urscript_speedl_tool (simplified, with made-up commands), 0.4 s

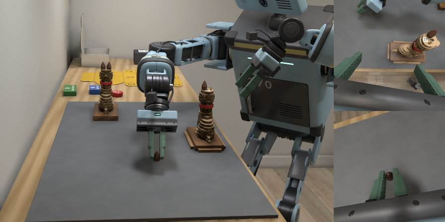R -8 454 1070, 4 74 -67, -100 -1 -6, 16. L 231 296 1211, -57 82 3, 5 0 100, 110. Base. Camera 515, 1 30 96, 100 -4 0

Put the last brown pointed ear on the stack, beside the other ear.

right: speedl(in_tool([0.002, -0.161, -0.211, 0.85, 0.00, -0.92]), a=5)
right: rq_move(236)
left: speedl(in_tool([0.000, 0.000, 0.000, 0.00, 0.00, 0.00]), a=5)
left: rq_move(0)
set_base([0.000, 0.000, 0.000])
